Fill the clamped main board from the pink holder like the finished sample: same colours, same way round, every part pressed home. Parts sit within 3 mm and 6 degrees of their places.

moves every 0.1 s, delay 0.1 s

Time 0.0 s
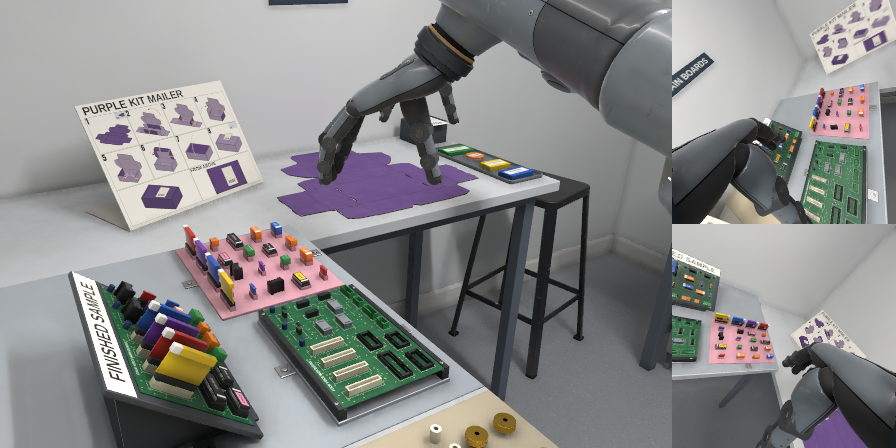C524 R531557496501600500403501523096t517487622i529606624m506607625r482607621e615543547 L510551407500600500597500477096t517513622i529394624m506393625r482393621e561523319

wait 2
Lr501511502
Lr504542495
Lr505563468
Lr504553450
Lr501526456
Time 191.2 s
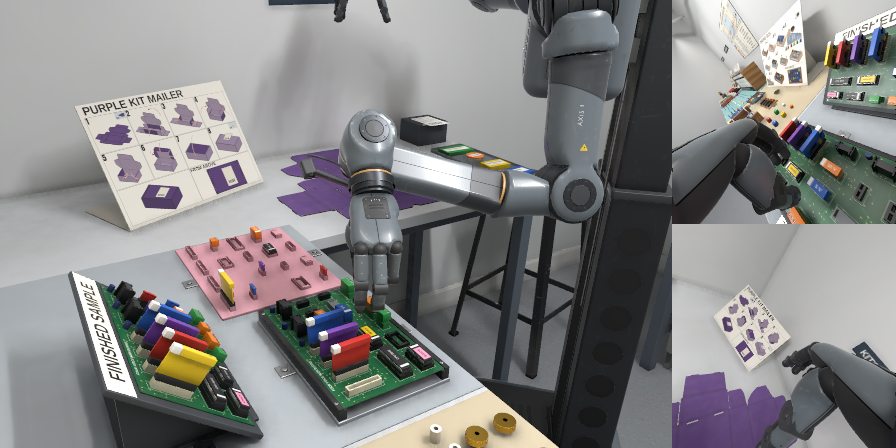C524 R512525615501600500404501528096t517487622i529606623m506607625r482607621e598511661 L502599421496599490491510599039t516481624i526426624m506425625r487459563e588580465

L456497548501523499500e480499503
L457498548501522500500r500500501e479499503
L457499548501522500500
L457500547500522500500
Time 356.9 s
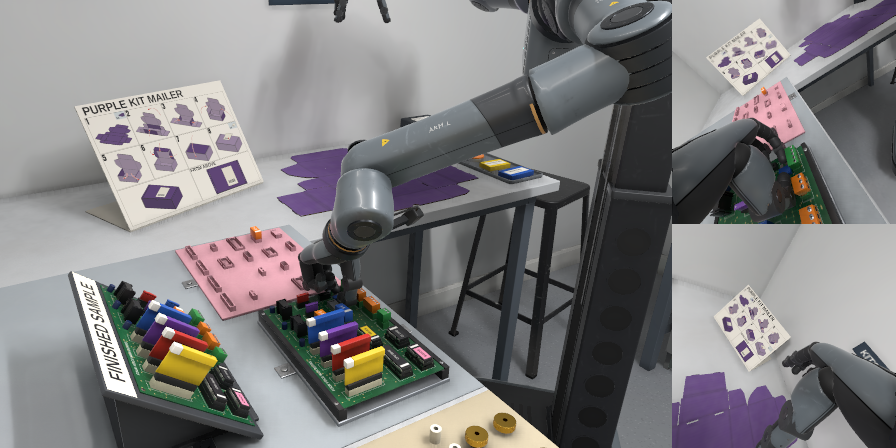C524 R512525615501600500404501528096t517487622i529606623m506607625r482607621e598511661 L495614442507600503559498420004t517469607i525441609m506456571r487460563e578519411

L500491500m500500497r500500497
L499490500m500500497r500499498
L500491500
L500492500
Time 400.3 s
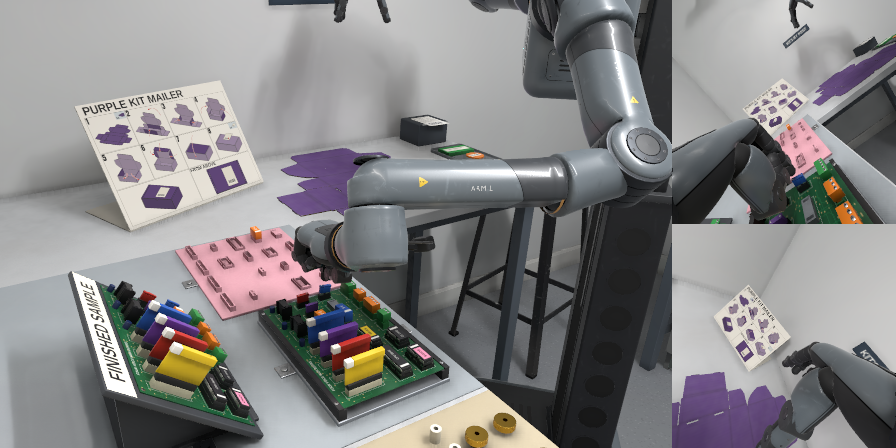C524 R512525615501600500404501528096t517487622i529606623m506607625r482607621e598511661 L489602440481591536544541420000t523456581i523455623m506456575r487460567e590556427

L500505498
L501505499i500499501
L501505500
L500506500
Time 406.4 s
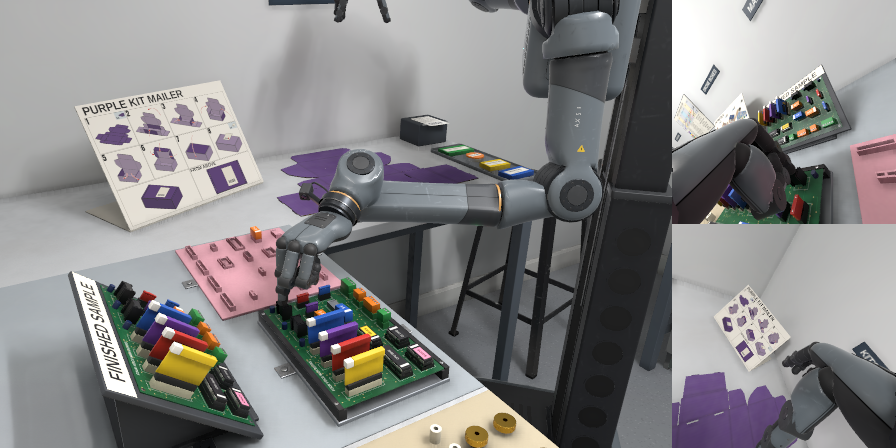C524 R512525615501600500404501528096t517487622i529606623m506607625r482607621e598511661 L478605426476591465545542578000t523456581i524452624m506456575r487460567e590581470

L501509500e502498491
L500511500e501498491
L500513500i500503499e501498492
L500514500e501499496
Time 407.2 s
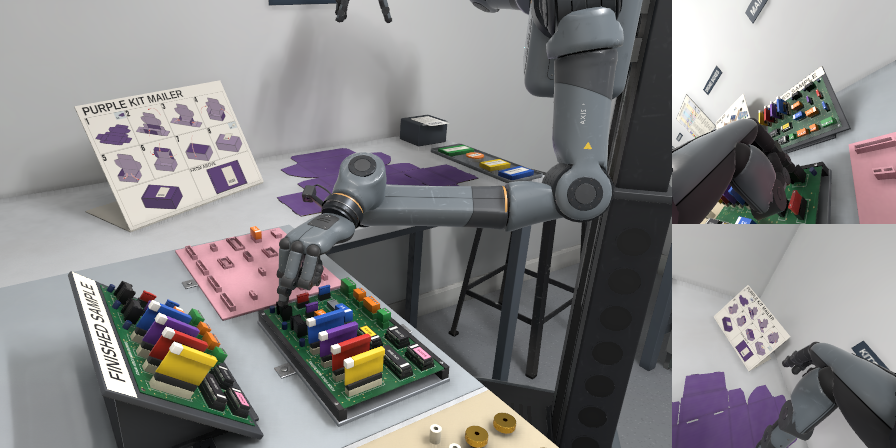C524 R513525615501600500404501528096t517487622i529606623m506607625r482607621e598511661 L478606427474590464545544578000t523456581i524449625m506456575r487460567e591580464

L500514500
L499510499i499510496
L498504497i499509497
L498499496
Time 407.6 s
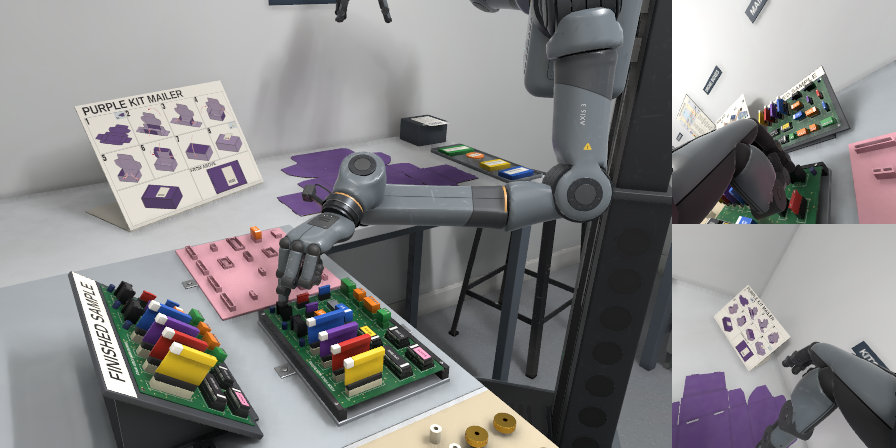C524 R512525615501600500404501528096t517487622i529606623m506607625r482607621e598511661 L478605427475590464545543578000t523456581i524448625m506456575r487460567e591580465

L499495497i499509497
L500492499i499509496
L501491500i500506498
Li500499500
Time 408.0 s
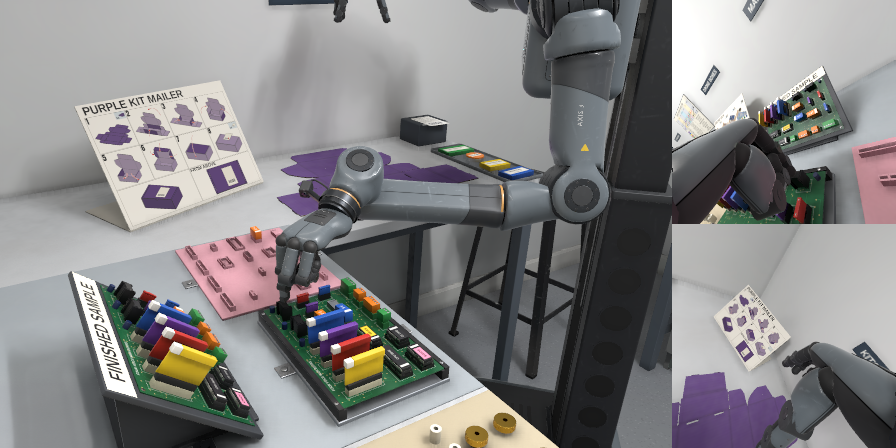C524 R512525615501600500404501528096t517487622i529606623m506607625r482607621e598511661 L478603426476591466546542579000t523456581i523457622m506456575r487460567e591580464

L500498500
L499500500i500499501
Li500498501
Li500499500
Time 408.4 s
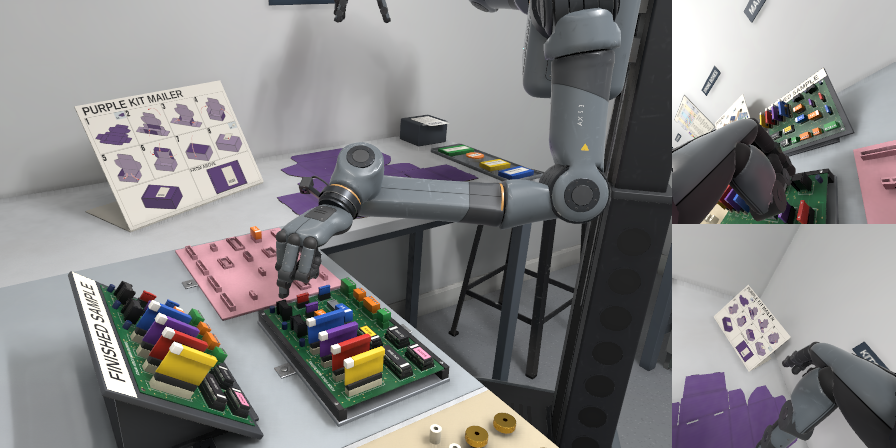C524 R512525615501600500404501528096t517487622i529606623m506607625r482607621e598511661 L478602426476591466546542579000t523457581i523454623m506456575r487460567e590580464

hold
L501499500500499500500
L502496497500495500500i500501500
L503493494500489500500i500502500
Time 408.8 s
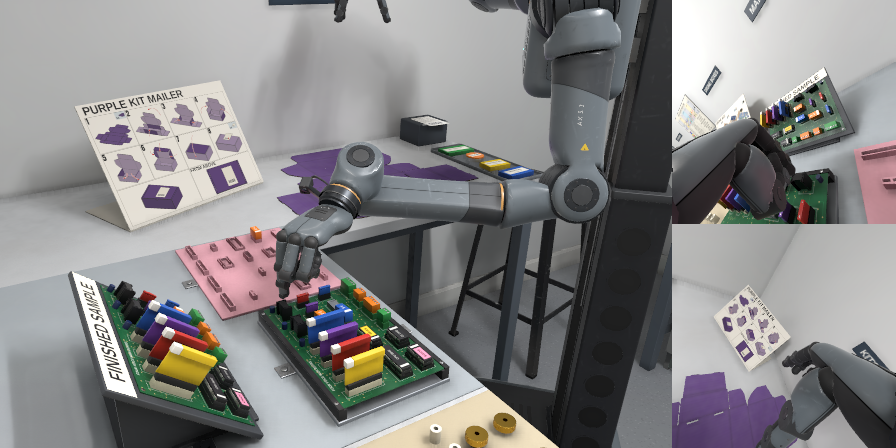C524 R512525615501600500404501528096t517487622i529606623m506607625r482607621e598511661 L478602426477591465545542579000t523456581i523453623m506456575r487460567e590580465

L505494489500481500500i500501500e480501503
L507496485500475499500i500499500e474499498
L508499484500475499500i500499500e473498500
L507501485500478500500e475499505
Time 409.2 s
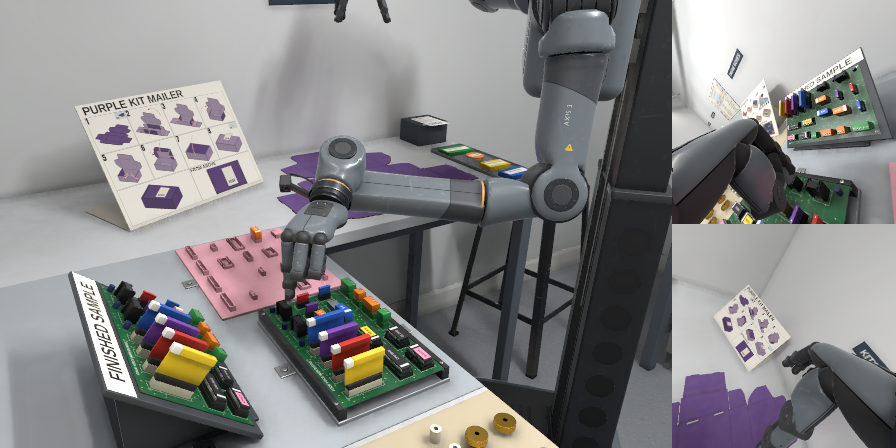C524 R512525615501600500404501528096t517487622i529606623m506607625r482607621e598511661 L481600421488591461520541589000t523456581i524453624m506456575r487460567e583580466

L505503489500484500500i500499500e482499505
L503503494500490500500
L502503497500495500500
L501504498500498500500
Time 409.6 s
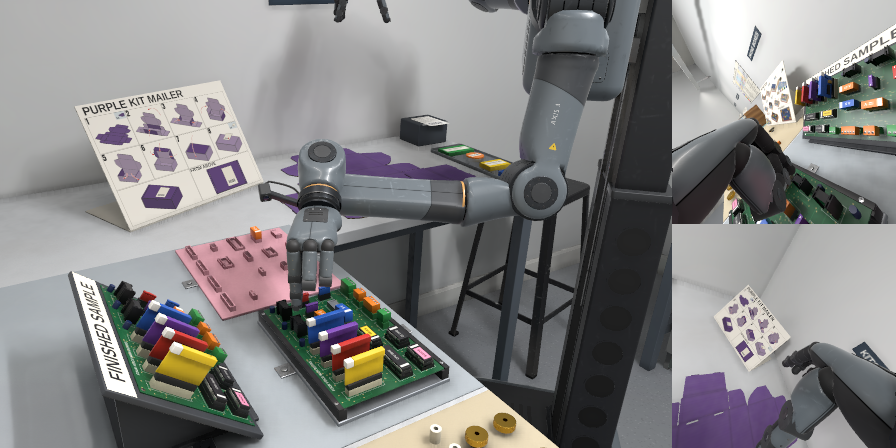C524 R512525615501600500404501528096t517487622i529606623m506607625r482607621e598511661 L483601417496591459501541591000t523457581i523453624m506456575r487460567e575580467

hold
L500502500
L500501500
hold
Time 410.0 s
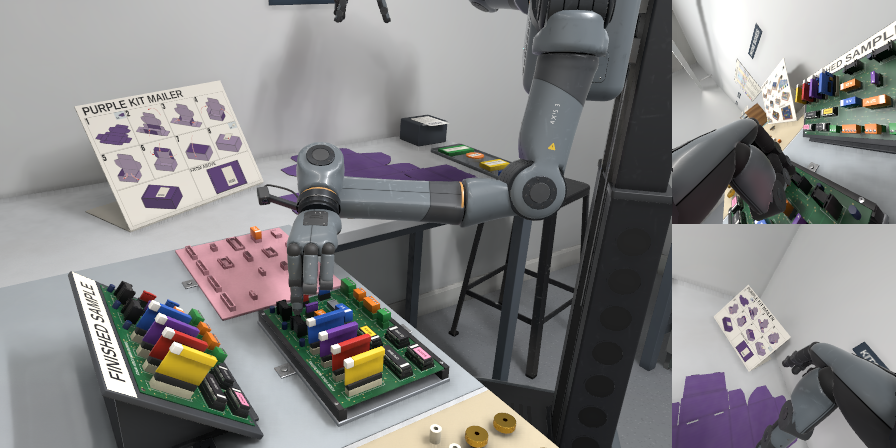C524 R512525615501600500404501528096t517487622i529606623m506607625r482607621e598511661 L483602416497591459500541591000t523457581i523453624m506456575r487460567e575580467

hold
L500503500
L499507500
L499507500500500499500
L500505500
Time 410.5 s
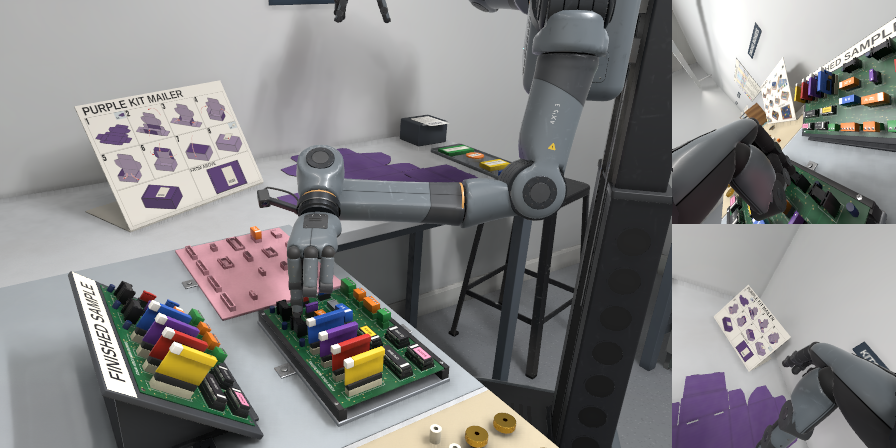C524 R512525615501600500404501528096t517487622i529606623m506607625r482607621e598511661 L483604416496591459500541591000t523457581i523453624m506456575r487460567e575580468

L500505501
L500506501
L500507501
L500509500
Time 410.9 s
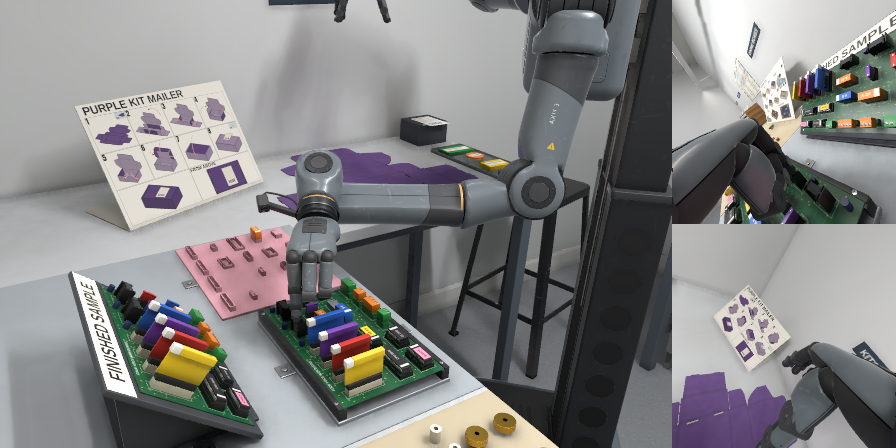C524 R512525615501600500404501528096t517487622i529606623m506607625r482607621e598511661 L483605416497591459500541591000t523457581i524453624m506456575r487460567e574580468

L500511500i500499500
L500513500
L500515500
L501516500
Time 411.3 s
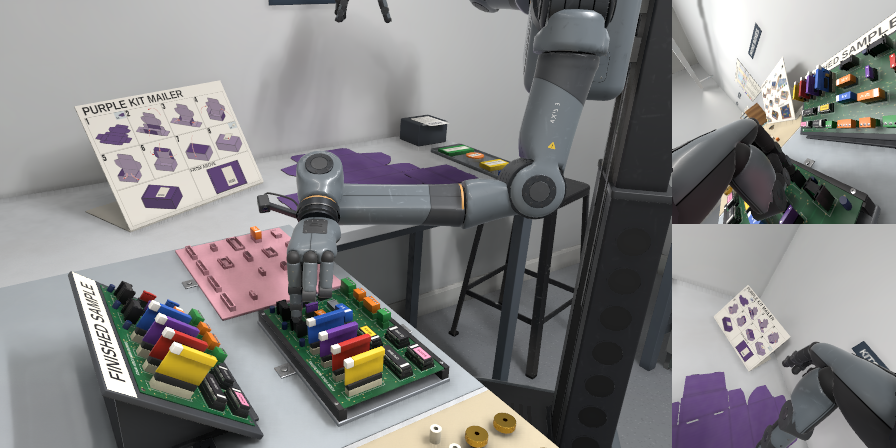C524 R512525615501600500404501528096t517487622i529606623m506607625r482607621e598511661 L483605417496591458500542591000t523457581i524451624m506456575r487460567e574580468

L500517500i500501500
L500516500i500502499
L500516501i500503499
L500515499i500506498
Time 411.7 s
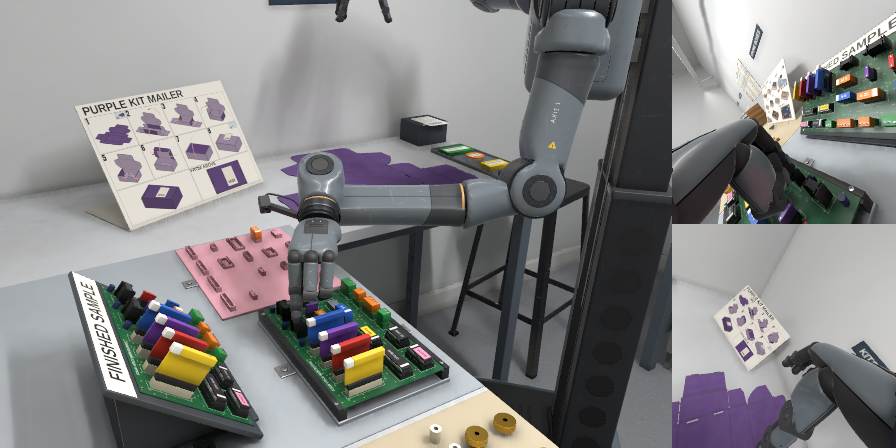C524 R513525615501600500404501528096t517487622i529606623m506607625r482607621e598511661 L483606417496590458499542591000t523456581i524448625m506456575r487460567e574580468

L500510496
L500504494
L500500494
L500496497i499507497
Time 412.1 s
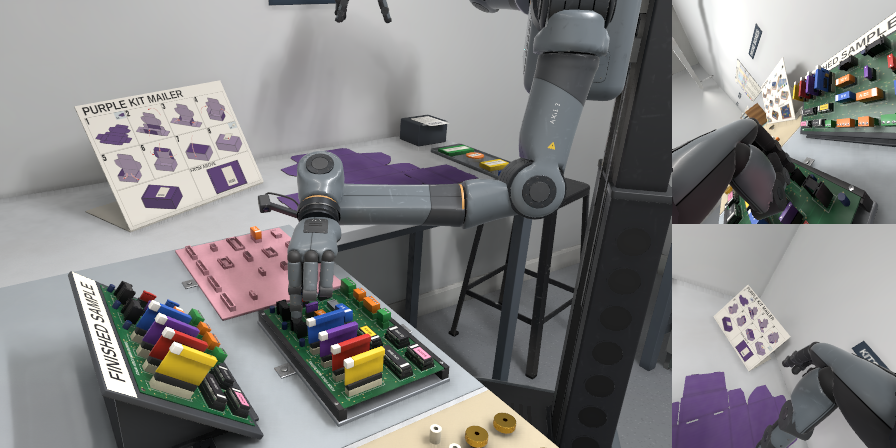C524 R512526615501600500404501528096t517487622i529606623m506607625r482607621e598511661 L483605417496591458500542591000t523456581i524449625m506456575r487460567e575580468

L500493499i499507497
L500491500
Li500501500
L500498500i500499501
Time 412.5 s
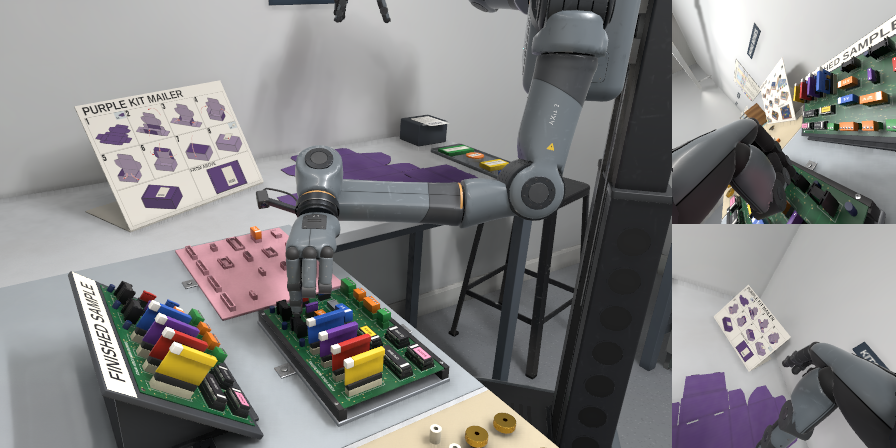C524 R512525615501600500404501528096t517487622i529606623m506607625r482607621e598511661 L483603416497591459500541591000t523456581i523457622m506456575r487460567e574580468

Li500499501
Li500498501
Li500499500
hold
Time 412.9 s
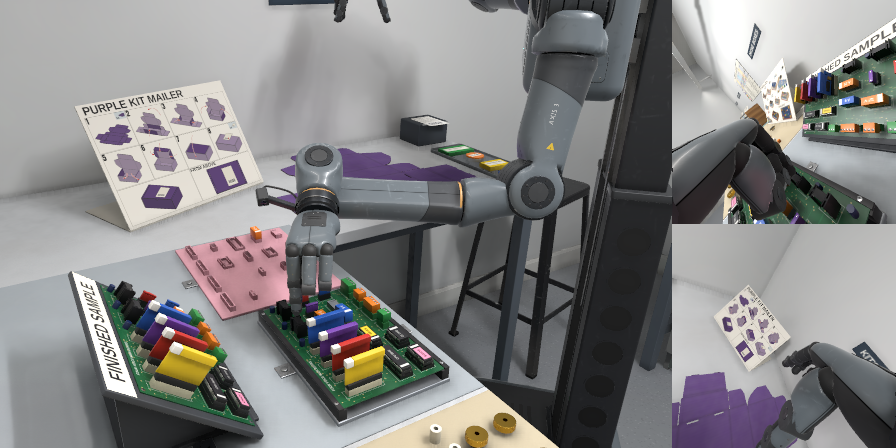C524 R512525615501600500404501528096t517487622i529606623m506607625r482607621e598511661 L483603416497591459500541591000t523456581i523453624m506456575r487460567e574580468

L501498500
L502490498500499500500i500499500
L506482495500497500500
L514479488500492500500
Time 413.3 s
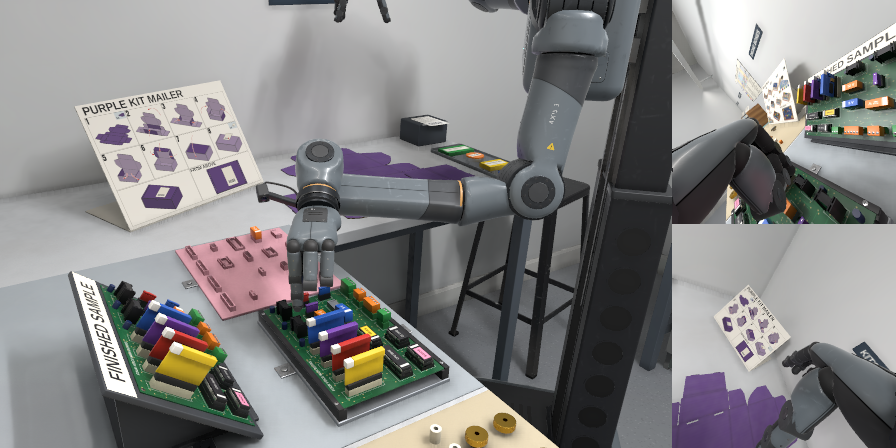C524 R512525615501600500404501528096t517487622i529606623m506607625r482607621e598511661 L484601416498591459500541591000t523457581i523453624m506456575r487460567e574580468

L522482483500488500500
L520491484500489500500
L514500488500493500500
L508504494499496500500
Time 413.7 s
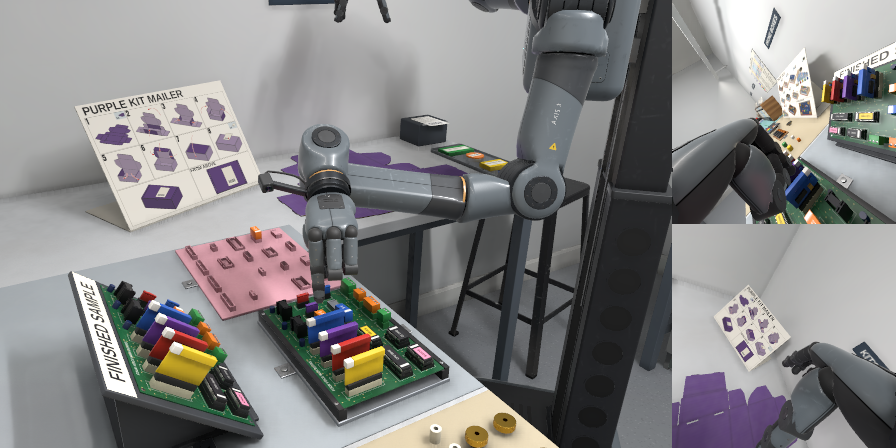C524 R512525615501600500404501528096t517487622i529606623m506607625r482607621e598511661 L492594410503592460486540591000t523457581i523453624m506456575r487460567e574580467

L503504498
L501503500
L500502500
hold
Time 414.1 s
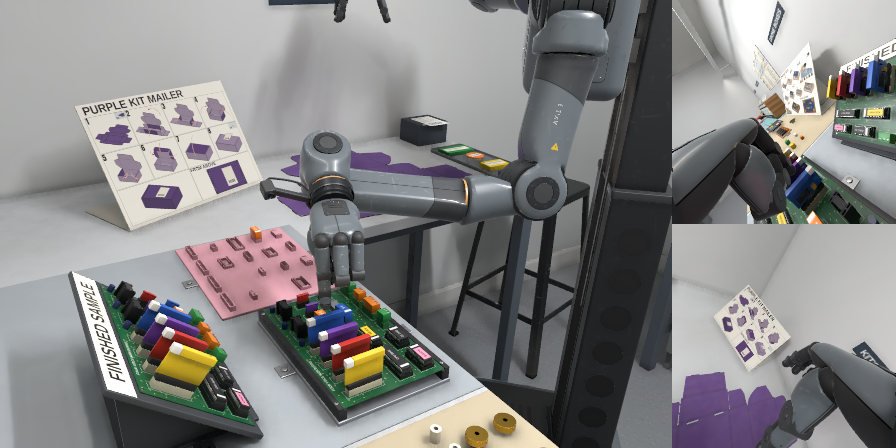C524 R512525615501600500404501528096t517487622i529606623m506607625r482607621e598511661 L493595409504591459484541590000t523457581i523453624m506456575r487460567e575580467

hold
hold
L499503502
L499506503500500501500
L499507503e502500498
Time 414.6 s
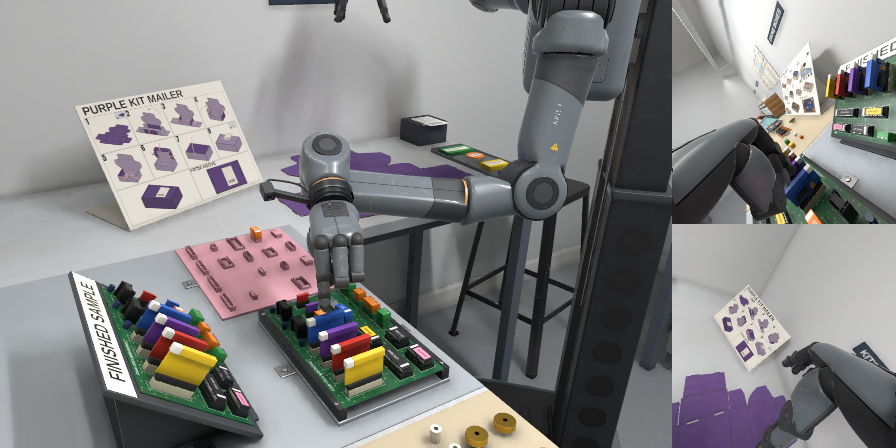C524 R512525615501600500404501528096t517487622i529606623m506607625r482607621e598511661 L493596409504591459484541590000t523457581i523453624m506456575r487460567e575580467

L500506501
L501504498
L502503497
L502504498
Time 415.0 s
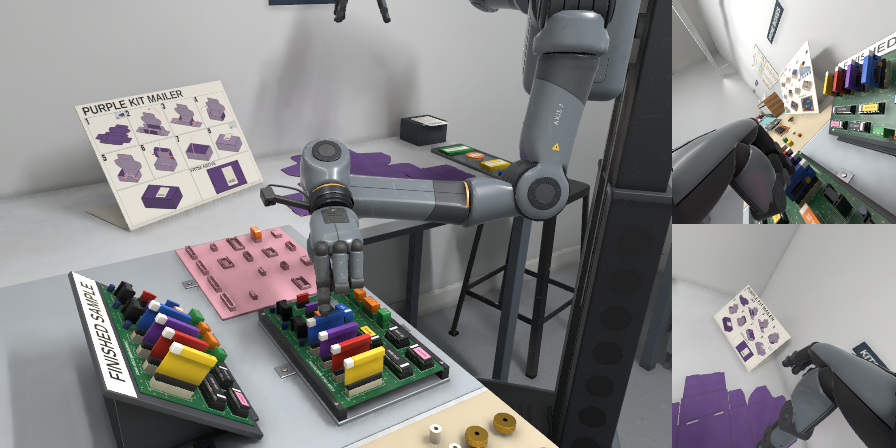C524 R512525615501600500404501528096t517487622i529606623m506607625r482607621e598511661 L493598409503591459484541590000t523457581i523453624m506456575r487460567e575580467

L501506499
L500507500i500498501
L500509501
L500511501
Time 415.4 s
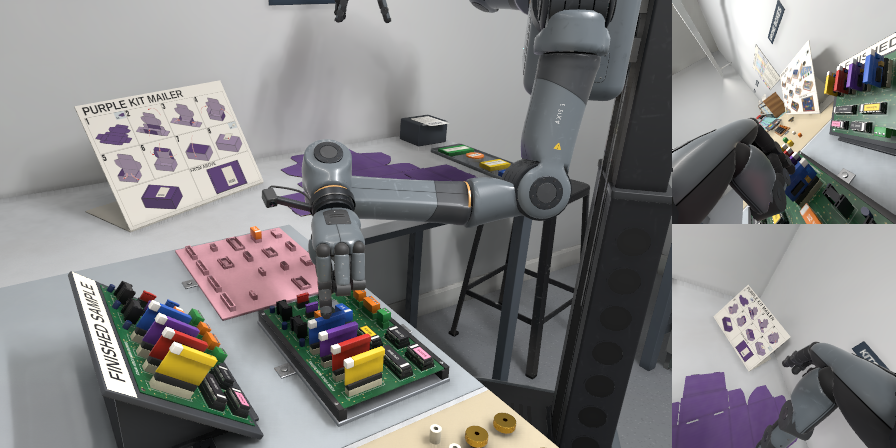C524 R512525615501600500404501528096t517487622i529606623m506607625r482607621e598511661 L493599409503591458483541589000t523456581i524451624m506456575r487460567e576580467

L500513500i500503499
hold
L500512498i500505498
L500508497i499506498
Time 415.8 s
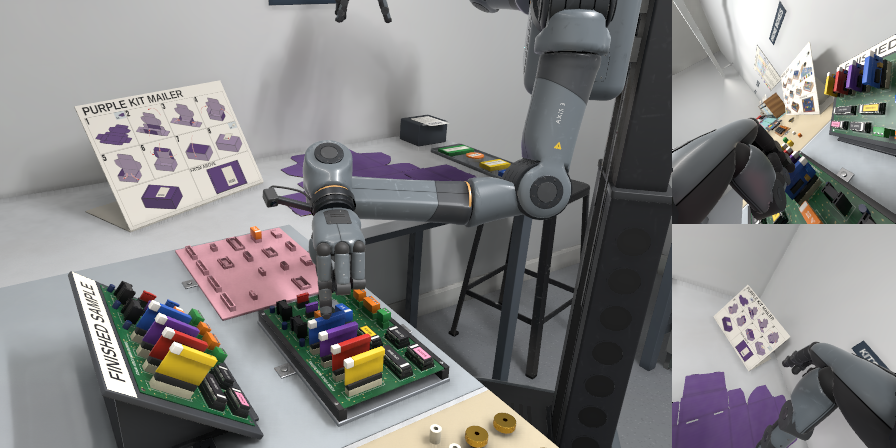C524 R512525615501600500404501528096t517487622i529606623m506607625r482607621e598511661 L493599410502590457483542589000t523456581i524449625m506456575r487460567e576580467

L500503496
L500499496i499508497
L500495498
L500492500
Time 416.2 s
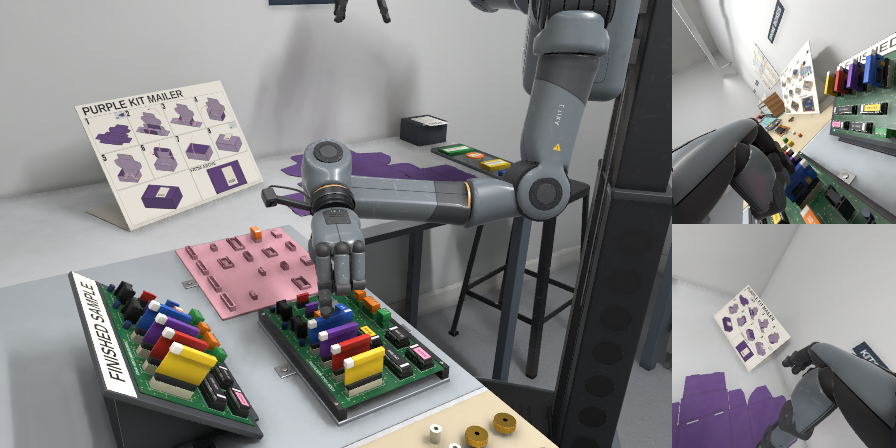C524 R512526615501600500404501528096t517487622i529606623m506607625r482607621e598511661 L493598409503591459484541590000t523456581i523454624m506456575r487460567e576580467

L500491500
Li500501500
L500498500i500499500
Li500499501
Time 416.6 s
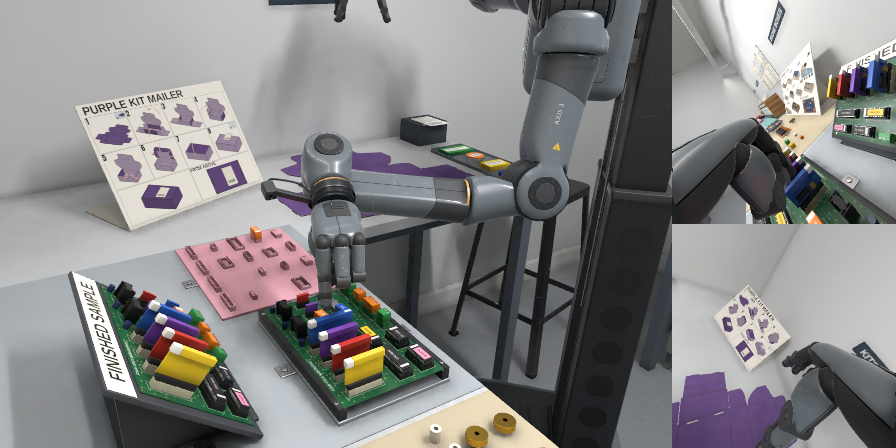C524 R512525615501600500404501528096t517487622i529606623m506607625r482607621e598511661 L493596409503591459484541590000t523456581i523455623m506456575r487460567e575580466

Li500499500
hold
hold
L510497502500503500500i500501500
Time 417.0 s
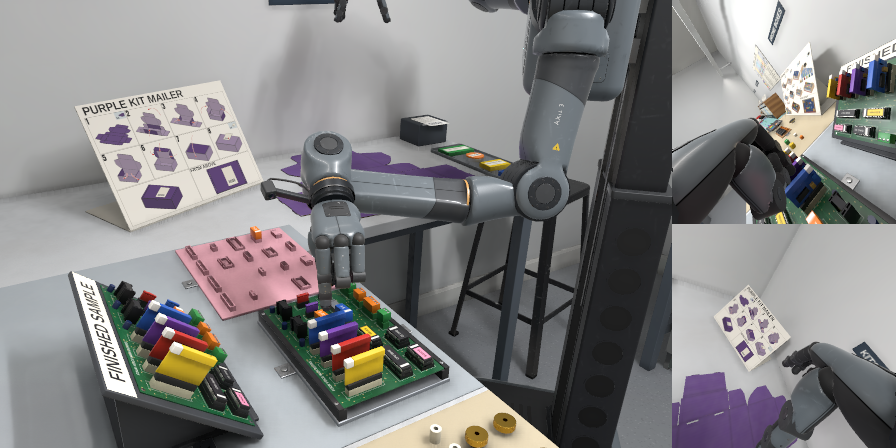C524 R512525615501600500404501528096t517487622i529606623m506607625r482607621e598511661 L493596409503591459484541590000t523456581i523453623m506456575r487460567e575580466

L521496504500507500500i500502500
L532506506500510500500i500501500e549500488
L536517507500511500500e558496486
L527521505500509500500i500499500e543495493
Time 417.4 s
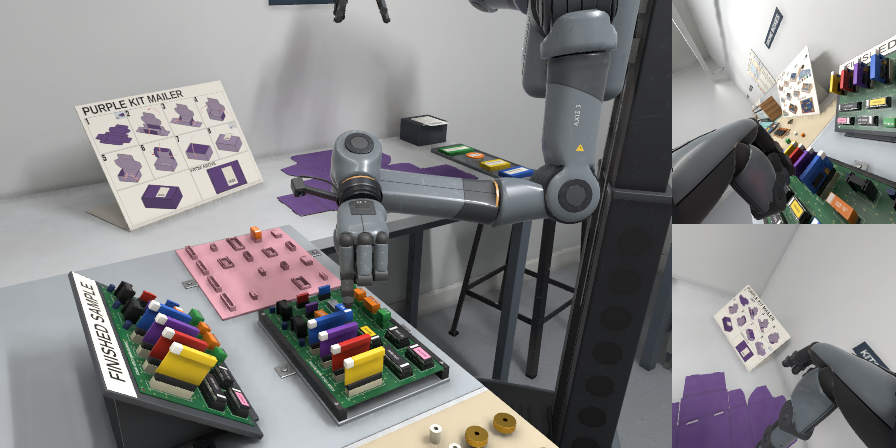C524 R512526615501600500404501528096t517487622i529606623m506607625r482607621e598511661 L503597411499591459494541591000t523456581i523453624m506456575r487460567e587580465

L513519503e522495495
L503514501500501499500e507497495
L499509500i500499500e501499497
L499505500
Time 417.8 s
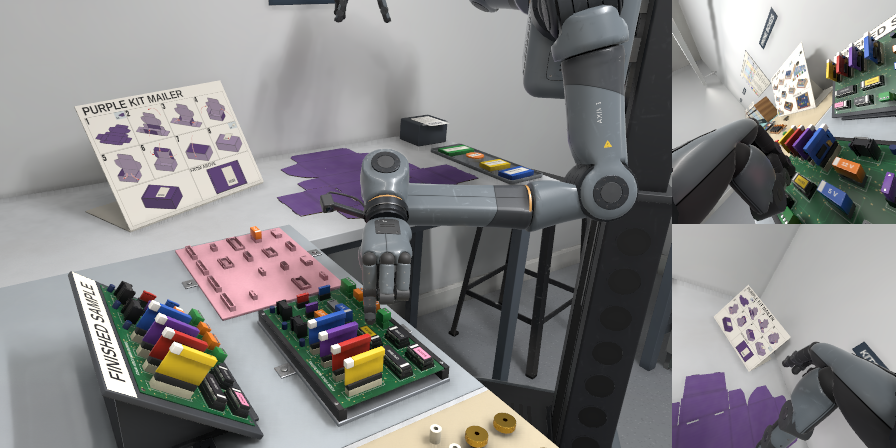C524 R512525615501600500404501528096t517487622i529606623m506607625r482607621e598511661 L508604412497591459500541591000t523457581i523453624m506456575r487460567e600578462

L500502500
hold
hold
L500500500
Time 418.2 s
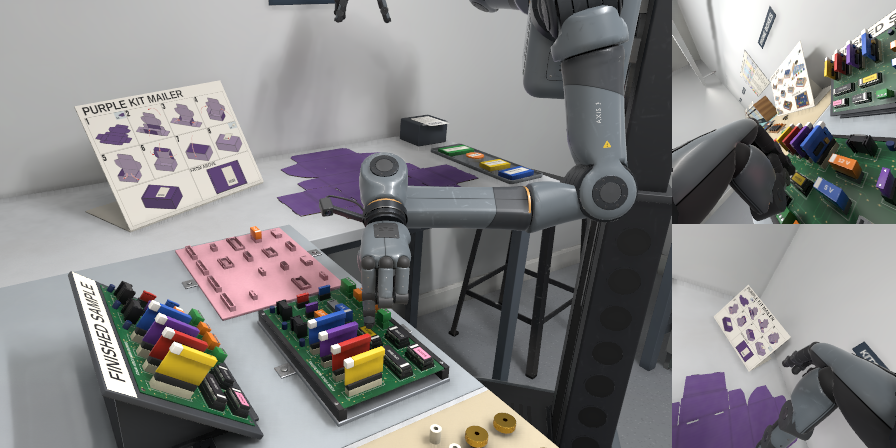C524 R512525615501600500404501528096t517487622i529606623m506607625r482607621e598511661 L508605412497591459500541591000t523457581i523453624m506456575r487460567e599578462

hold
hold
hold
L500503500
L499506500
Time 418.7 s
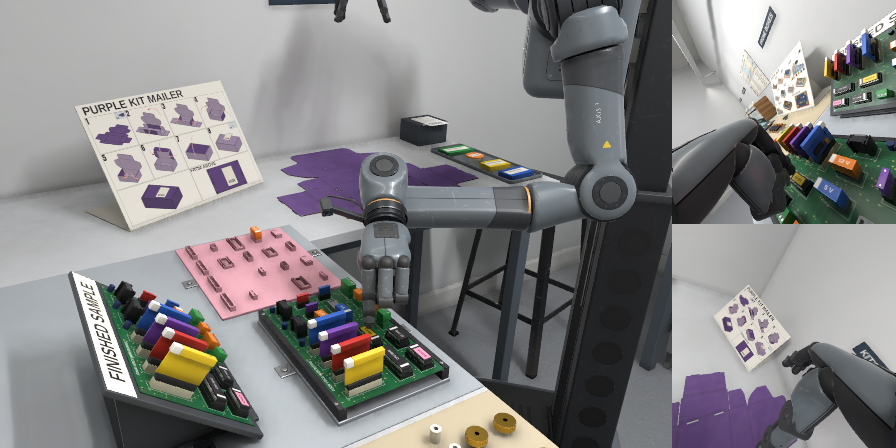C524 R512525615501600500404501528096t517487622i529606623m506607625r482607621e598511661 L508605412497591459500541591000t523457581i523453624m506456575r487460567e599578462

L499506501
L500505501501500500500
L501505500
L501506500
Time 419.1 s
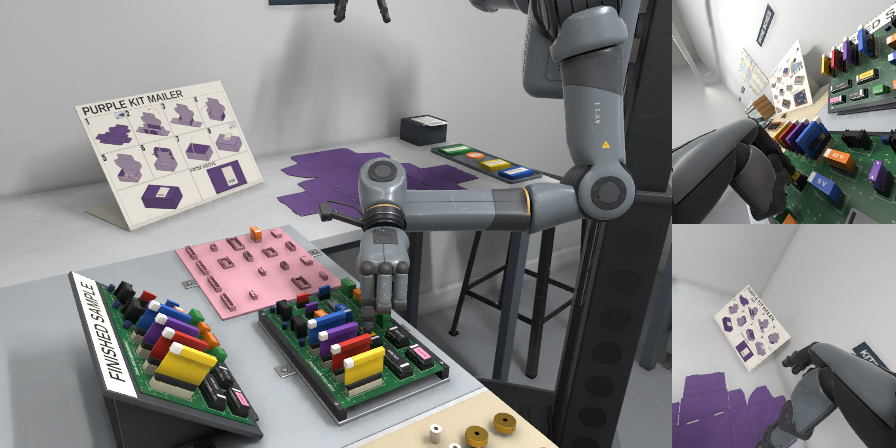C524 R512525615501600500404501528096t517487622i529606623m506607625r482607621e598511661 L508607412497591459500541591000t523457581i523453624m506456575r487460567e599579462

L500507500
L500510500
L500512500
L500515499i500501500
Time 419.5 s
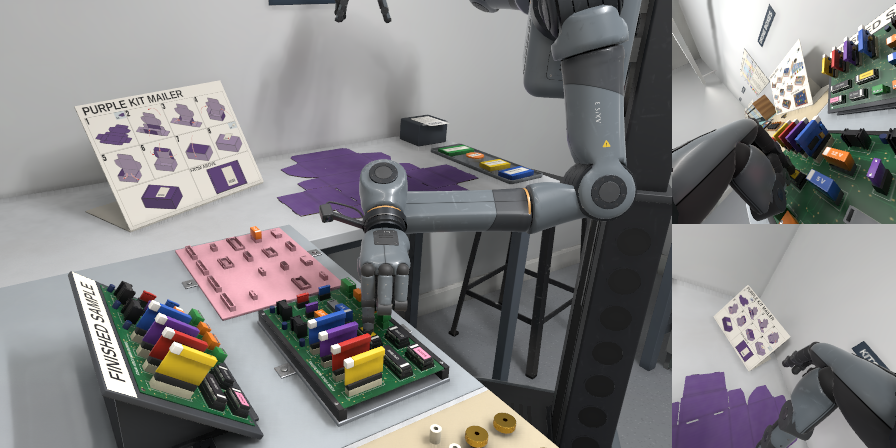C524 R512525615501600500404501528096t517487622i529606623m506607625r482607621e598511661 L508608413496591459499541591000t523457581i524452624m506456575r487460567e599579463

L500515499
L500514500
L500514500
L500513499i500505498
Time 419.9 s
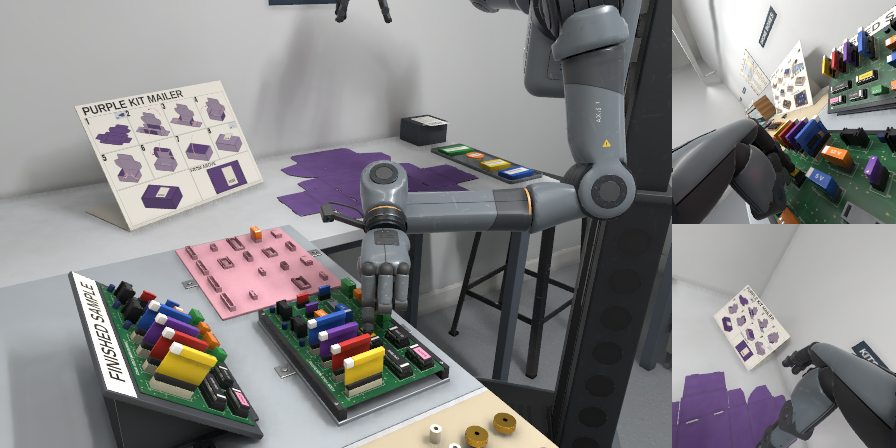C524 R512526616501600500404501528096t517487622i529606623m506607625r482607621e598511661 L508608413495591458499542591000t523456581i524449625m506456575r487460567e599579463

L500509497
L500504496
L500500496
L500496496
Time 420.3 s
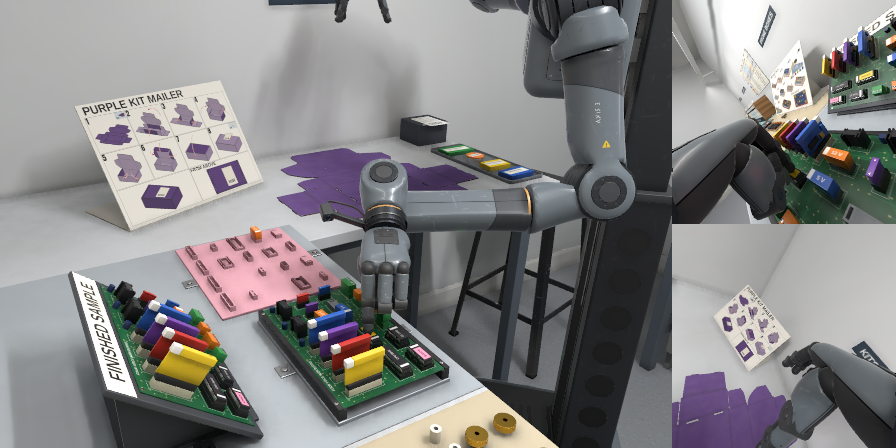C524 R512526615501600500404501528096t517487622i529606623m506607625r482607621e598511661 L508607413496591459500541591000t523456581i524450625m506456575r487460567e599579463

L500493498i500504499
L500492500i500503499
L500494501i500501500
L500497500
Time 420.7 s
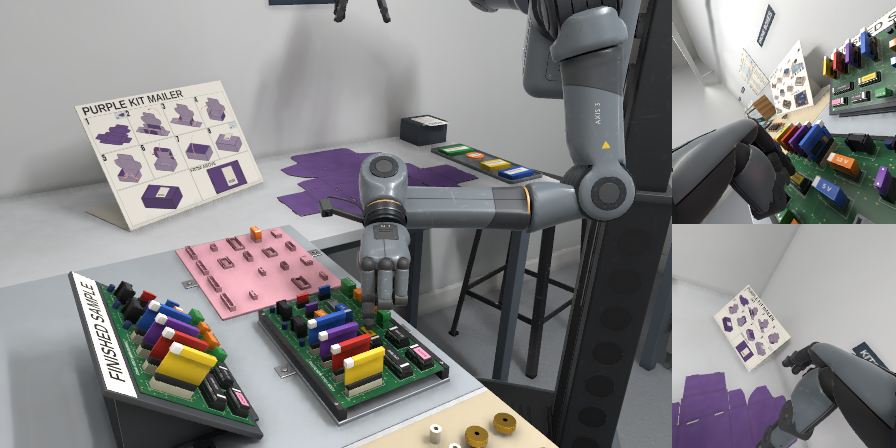C524 R512525615501600500404501528096t517487622i529606623m506607625r482607621e598511661 L508605412497591460500540591000t523456581i523454623m506456575r487460567e599579463

hold
Li500499500
hold
hold
L500503500
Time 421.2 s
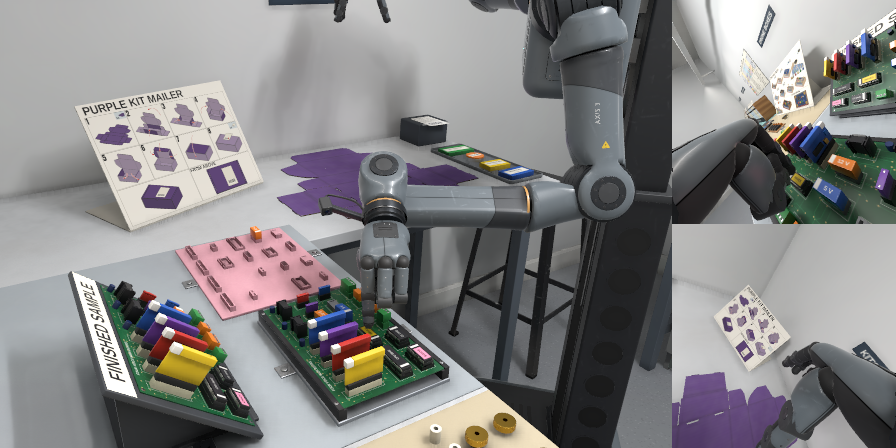C524 R512525615501600500404501528096t517487622i529606623m506607625r482607621e598511661 L508605412497591460500540591000t523457581i523453624m506456575r487460567e599579463

L500507500
L500507500
L500506500
L500505500
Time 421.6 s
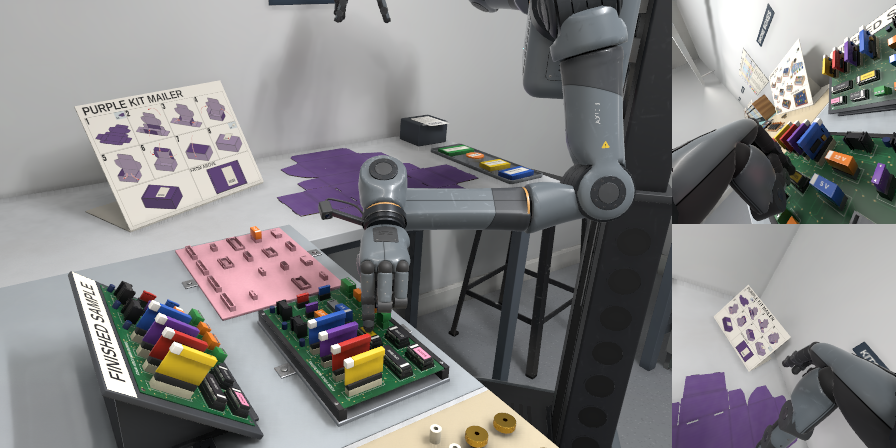C524 R512525615501600500404501528096t517487622i529606623m506607625r482607621e598511661 L508607412497591460500540591000t523457581i523453624m506456575r487460567e599579463

L500505500
L501507501i500499501
L501509500i500499500
L501511500
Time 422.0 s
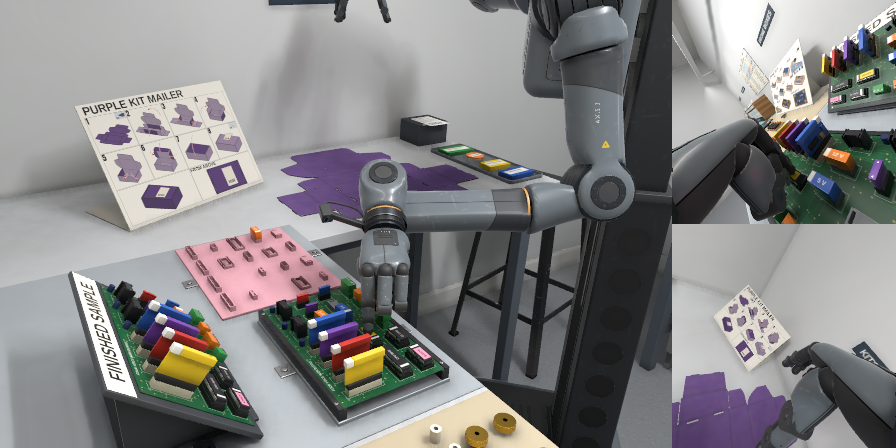C524 R512525615501600500404501528096t517487622i529606623m506607625r482607621e598511661 L508608412496591459500541591000t523457581i524452624m506456575r487460567e599579463

L501513499
L501516498
L501517498i500504499
Li500505499
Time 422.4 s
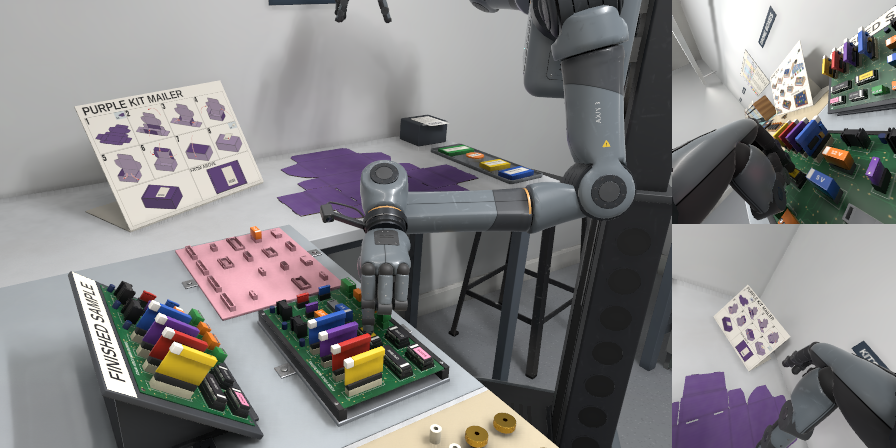C524 R512525615501600500404501528096t517487622i529606623m506607625r482607621e598511661 L508608413495591458499542591000t523456581i524449625m506456575r487460567e599579463

L500517498
L500516498
L500515499i499508497
L500510498e500499496
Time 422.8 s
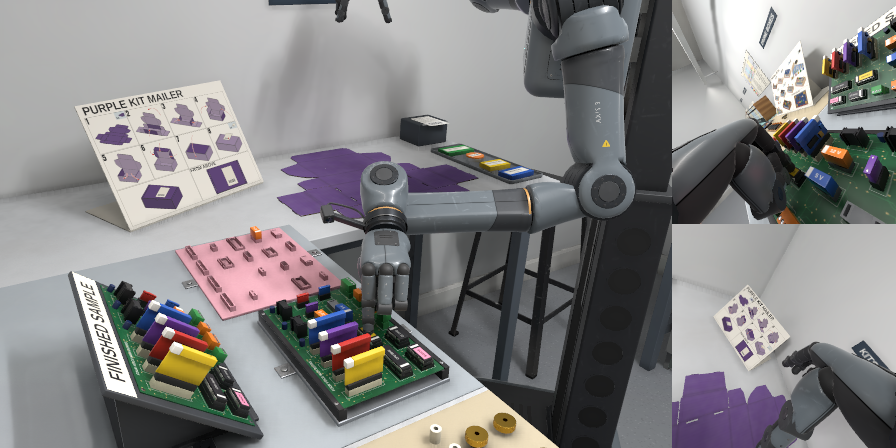C524 R512525616501600500404501528096t517487622i529606623m506607625r482607621e598511661 L508608413495590457499543590000t523456581i524448625m506456575r487460567e599579464

L500504496i499510497
L500500496
L500496498
L500493499i499507497
